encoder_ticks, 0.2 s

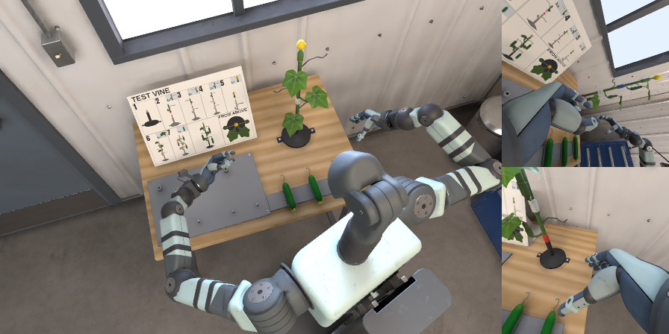R joints 137 117 51 122 62 9 -35, 385 -384 909, 21 62 -76, 82 -53 -21, 81, tips 13 -10 103, 18 89 104, 3 90 105, -11 90 102. L joints 49 35 127 75 37 -42 -15, 522 30 979, -40 -85 34, -75 51 42, 11, tips 12 -23 104, 13 -57 106, 6 -36 62, -8 -34 55. Torso joints 719. Base. Camera -56 272 2091, 41 -22 -89, -58 -81 -7
3611,3381,2633,3438,2753,2155,1651,81,13,-10,103,18,89,104,3,90,105,-11,90,102,2601,2444,3498,2906,2466,1575,1878,11,12,-23,104,13,-57,106,6,-36,62,-8,-34,55,719,0,0,2048

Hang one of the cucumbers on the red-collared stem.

3611,3382,2635,3440,2754,2155,1652,81,13,-10,103,18,89,104,3,90,105,-11,90,102,2601,2445,3499,2908,2466,1574,1878,11,12,-22,104,13,-56,106,5,-36,62,-8,-34,55,719,0,-1,2047
